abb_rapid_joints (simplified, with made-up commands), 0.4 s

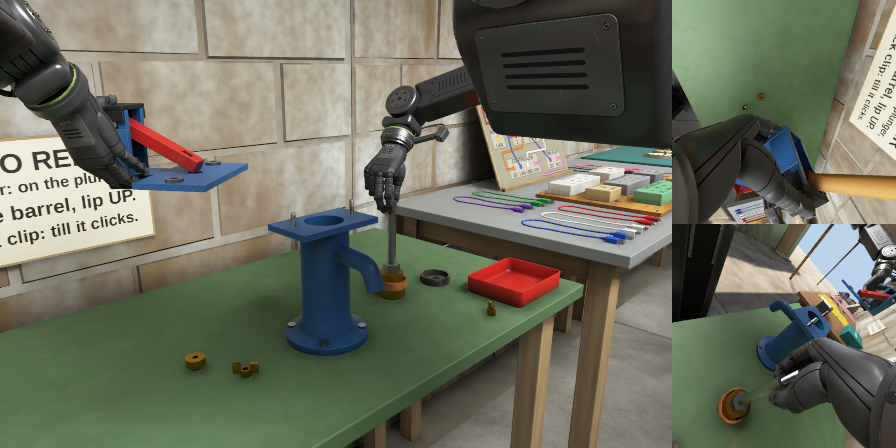R joints 76 30 -98 59 127 -71 -98, 548 -137 181, 0 0 -100, -42 91 0, 13, tips 12 26 105, 20 52 105, 6 51 105, -8 34 56, -18 33 50. L joints 100 88 -112 109 117 -36 144, 518 335 345, 75 -66 -7, 11 2 99, 81, tips 13 10 103, 19 -95 102, 4 -94 105, -10 -96 100, -24 -82 89. Torso joints 805. Base. Camera -193 462 414, 81 -52 -27, -55 -84 -2
T_ROB_R: MoveAbsJ [76.4,29.8,-98.2,58.9,126.7,-71.3,-97.9], v10, fine, tool0;
T_ROB_R: g_MoveTo 13.3;
T_ROB_R: Set_thumb [12.4,25.7,104.7];
T_ROB_R: Set_index [20.1,51.9,105.3];
T_ROB_R: Set_middle [5.7,51.4,105.1];
T_ROB_R: Set_ring [-8.4,33.5,55.6];
T_ROB_R: Set_little [-18.2,32.8,49.9];
T_ROB_L: MoveAbsJ [99.7,88.4,-112.0,109.4,117.2,-35.9,144.0], v10, fine, tool0;
T_ROB_L: g_MoveTo 80.6;
T_ROB_L: Set_thumb [13.2,9.9,103.0];
T_ROB_L: Set_index [18.8,-95.0,101.8];
T_ROB_L: Set_middle [3.7,-93.8,105.2];
T_ROB_L: Set_ring [-9.6,-96.2,100.0];
T_ROB_L: Set_little [-23.9,-82.2,88.8];
Set_torso [805.5];
Set_base [0.0,0.0,0.0];

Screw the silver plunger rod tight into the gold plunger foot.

T_ROB_R: MoveAbsJ [76.3,29.4,-98.1,58.1,126.7,-72.1,-98.5], v10, fine, tool0;
T_ROB_R: g_MoveTo 0.0;
T_ROB_R: Set_thumb [14.1,38.4,100.2];
T_ROB_R: Set_index [19.2,45.9,103.1];
T_ROB_R: Set_middle [5.2,46.5,102.5];
T_ROB_R: Set_ring [-8.4,33.5,53.0];
T_ROB_R: Set_little [-17.2,32.8,47.9];
T_ROB_L: MoveAbsJ [99.9,88.6,-111.7,109.2,118.9,-36.6,143.5], v20, fine, tool0;
T_ROB_L: g_MoveTo 77.1;
T_ROB_L: Set_thumb [16.5,-33.1,102.9];
T_ROB_L: Set_index [16.1,-47.6,106.0];
T_ROB_L: Set_middle [4.3,-61.9,104.9];
T_ROB_L: Set_ring [-9.7,-73.7,104.8];
Set_base [0.0,-0.1,0.0];
